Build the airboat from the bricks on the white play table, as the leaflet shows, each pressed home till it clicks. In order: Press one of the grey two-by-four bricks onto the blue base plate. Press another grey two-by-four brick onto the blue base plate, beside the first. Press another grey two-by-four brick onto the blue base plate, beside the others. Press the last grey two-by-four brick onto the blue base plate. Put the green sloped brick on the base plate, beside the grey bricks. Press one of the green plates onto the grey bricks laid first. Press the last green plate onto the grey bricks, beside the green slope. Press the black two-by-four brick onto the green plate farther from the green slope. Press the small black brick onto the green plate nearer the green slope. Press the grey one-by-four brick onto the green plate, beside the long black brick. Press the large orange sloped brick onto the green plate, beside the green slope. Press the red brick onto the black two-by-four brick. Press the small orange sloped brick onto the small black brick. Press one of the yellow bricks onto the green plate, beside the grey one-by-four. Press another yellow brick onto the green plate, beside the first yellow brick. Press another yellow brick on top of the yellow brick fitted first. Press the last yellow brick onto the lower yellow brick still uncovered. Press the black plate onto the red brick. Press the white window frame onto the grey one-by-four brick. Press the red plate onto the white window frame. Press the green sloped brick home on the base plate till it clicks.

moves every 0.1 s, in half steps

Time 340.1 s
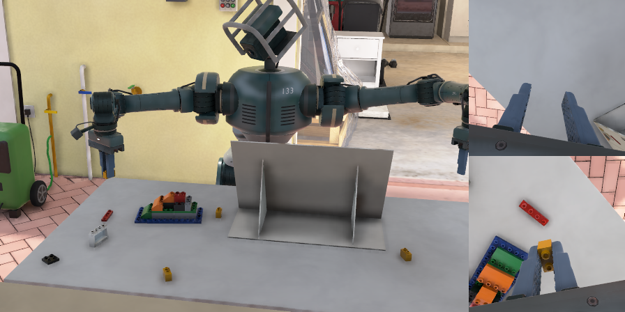C519 R407651653500600500429500570015e400617724 L661641627500600500414500450040e656600701

B517523431
B515520438
B514518444
B513516450
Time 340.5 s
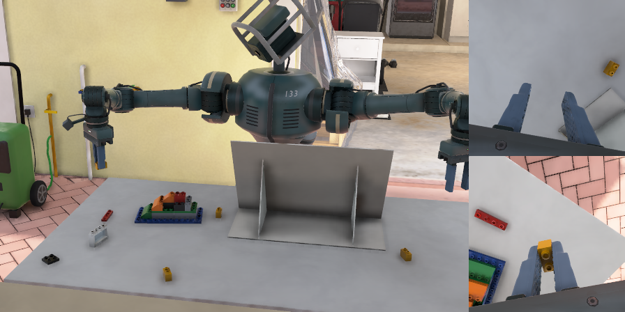C519 R398651671500600500443500582015e405617742 L643641597500600501406500467040e652600670

B511515456
B509512464
B507510471
B505507480
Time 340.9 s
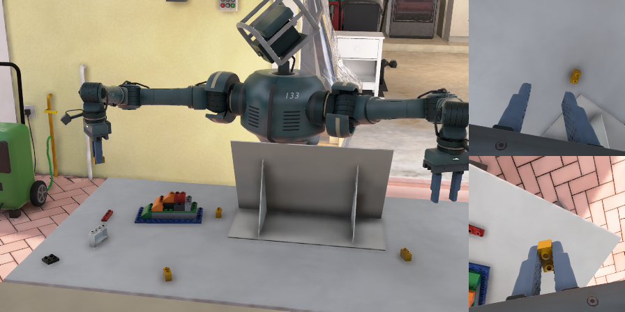C519 R395651681500600500452500588015e410617752 L630641582500600500403500477040e647600652

B503504487
hold
hold
hold
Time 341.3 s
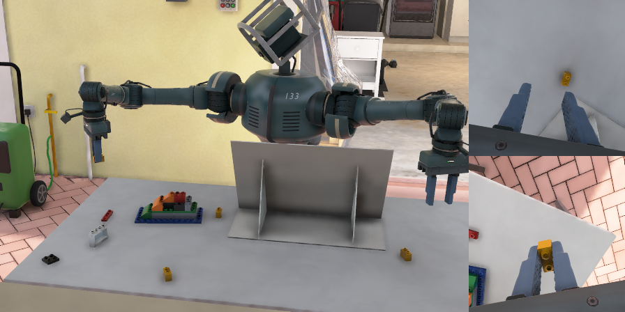C519 R394651684500600500455500589015e410617754 L626641578500600500402500480040e645600649

hold
hold
E502500
E519500
E548500
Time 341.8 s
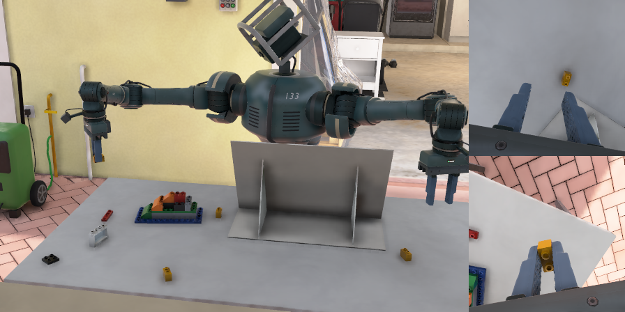C519 R394651684500600500455500589015e410617754 L626641578500600500402500480040e645600649

E583500
E613500
E631500
E637500
